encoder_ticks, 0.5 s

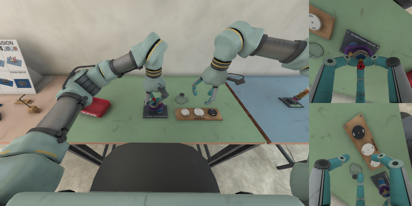R joints 108 47 -96 110 -114 114 84, 458 -235 109, 0 0 -100, -50 86 0, 61, tips 0 -39 146, 33 19 147, -33 19 147. L joints 83 11 -66 101 -154 149 175, 447 4 86, 0 0 -100, -84 54 0, 13, tips 0 15 132, 12 -7 132, -12 -7 132. Torso joints 262. Base. Head 0 48. Camera 105 -1 455, 66 1 -75, 1 -100 0
3279,2585,954,3295,756,3341,3008,61,0,-39,146,33,19,147,-33,19,147,2996,2177,1294,3202,301,3739,4034,13,0,15,132,12,-7,132,-12,-7,132,262,0,0,2048,2053,2596

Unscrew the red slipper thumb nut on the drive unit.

3279,2585,954,3295,756,3340,3007,61,0,-40,147,33,19,147,-34,19,147,3031,2189,1247,3199,408,3641,3747,23,0,21,132,16,-10,132,-17,-10,132,262,0,0,2048,2053,2596
